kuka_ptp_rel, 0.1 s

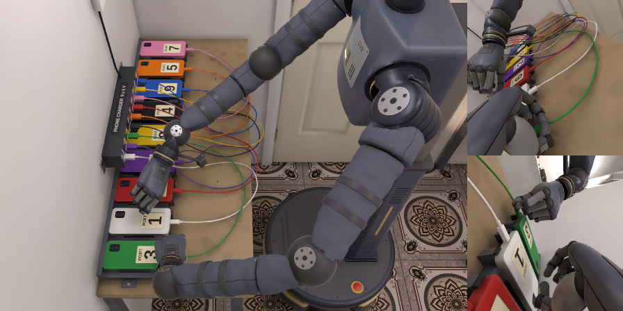R joints 46 -12 -50 35 95 -24 -116, 647 199 68, 63 33 -71, -10 94 34, 1, tips 18 35 106, 18 59 108, 6 43 74, -10 40 67, -21 39 60. L joints 49 48 -69 55 124 -65 -102, 536 320 22, 5 -14 -99, -9 99 -14, 0, tips 18 -41 107, 19 -52 108, 7 -45 63, -10 -43 56, -22 -42 51. Torso joints 820. Base. Camera 399 789 1144, 0 -58 -82, -100 0 0

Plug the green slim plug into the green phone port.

R: PTP_REL {A1 0.01, A2 -0.02, A3 0.03, A4 -0.04, A5 0.03, A6 -0.01, A7 -0.05}
L: PTP_REL {A1 0.23, A2 0.08, A3 -0.28, A4 0.36, A5 -0.47, A6 0.22, A7 0.46}
